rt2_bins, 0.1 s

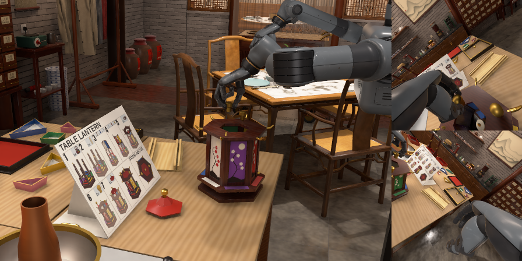R 482 -436 400, -1 0 -100, 94 34 -1, 40, tips 17 19 124, 26 75 125, 6 75 125, -13 40 67. L 531 48 305, 0 -1 -100, -100 -10 0, 16, tips 16 -31 123, 25 -65 125, 6 -63 123, -14 -43 56. Base. Camera 287 1460 712, 23 -91 -33, -97 -26 3

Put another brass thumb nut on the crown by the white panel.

0 128 128 128 128 128 128 149 128 128 128 128 128 128 128 128 128 128 128 128 126 151 128 129 127 125 250 128 128 128 128 128 128 128 128 128 128 128 128 128 128 128
